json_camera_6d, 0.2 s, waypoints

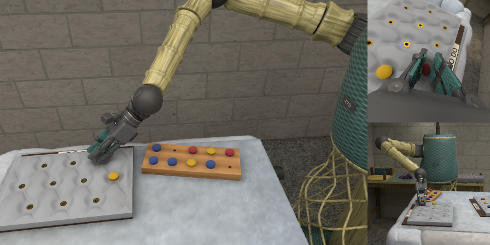R -263 94 914, -69 69 21, -33 -56 76, 19. Camera 681, 0 -80 -60
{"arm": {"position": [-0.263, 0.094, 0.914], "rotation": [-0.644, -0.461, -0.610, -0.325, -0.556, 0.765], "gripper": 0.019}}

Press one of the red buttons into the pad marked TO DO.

{"arm": {"position": [-0.263, 0.095, 0.913], "rotation": [-0.640, -0.462, -0.614, -0.331, -0.555, 0.763], "gripper": 0.034}}
